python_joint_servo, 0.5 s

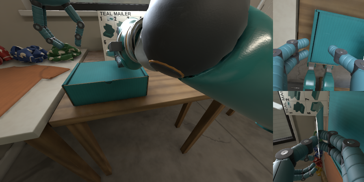R joints 40 26 -49 130 -26 -78 -122, 492 -33 159, 94 19 -28, -29 -1 -96, 0, tips 0 -7 145, 12 5 146, -12 6 145. L joints 102 48 -74 80 -85 90 -28, 556 123 174, -4 -2 -100, 14 -99 2, 33, tips 0 26 146, 12 -25 147, -12 -25 147. Torso joints 444. Base. Head -12 38. Camera 189 -18 236, 77 -16 -61, -21 -98 0
right.servo_j([0.693, 0.461, -0.849, 2.268, -0.450, -1.358, -2.128])
right.gripper.move(0.000)
right.move_thumb(0.000, -0.007, 0.145)
right.move_index(0.012, 0.005, 0.146)
right.move_middle(-0.012, 0.006, 0.145)
left.servo_j([1.775, 0.837, -1.285, 1.388, -1.477, 1.566, -0.495])
left.gripper.move(0.033)
left.move_thumb(0.000, 0.026, 0.146)
left.move_index(0.012, -0.025, 0.147)
left.move_middle(-0.012, -0.025, 0.147)
torso.move(0.444)
base.move(0.000, 0.000, 0.000)
head.move(-0.210, 0.662)

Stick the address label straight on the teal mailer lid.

right.servo_j([0.711, 0.383, -0.901, 2.196, -0.508, -1.365, -2.112])
right.move_thumb(0.000, 0.004, 0.140)
right.move_index(0.012, -0.003, 0.142)
right.move_middle(-0.012, -0.004, 0.141)
left.servo_j([1.783, 0.781, -1.305, 1.317, -1.522, 1.558, -0.640])
left.gripper.move(0.034)
